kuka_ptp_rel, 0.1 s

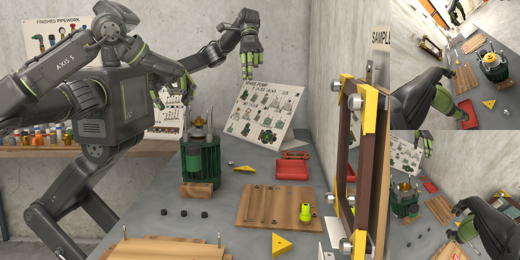R joints 118 85 -82 115 118 -74 6, 374 -283 345, 1 25 -97, 81 56 15, 43, tips 15 18 124, 24 75 125, 6 76 126, -10 40 66, -22 40 60. L joints 111 50 -78 92 123 -81 -26, 453 164 358, 2 -3 -100, -25 97 -3, 96, tips 15 11 123, 24 -105 124, 6 -105 125, -10 -40 66, -21 -39 60. Torso joints 326. Base. Camera 723 -1034 487, -36 90 -25, 93 36 -5

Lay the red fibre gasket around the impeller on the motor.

R: PTP_REL {A1 0.07, A2 -0.06, A3 0.05, A4 -0.08, A5 0.04, A6 -0.10, A7 0.03}
R: GRIP(42.4)
L: PTP_REL {A1 1.28, A2 1.31, A3 -1.85, A4 -0.75, A5 -3.37, A6 1.15, A7 5.69}
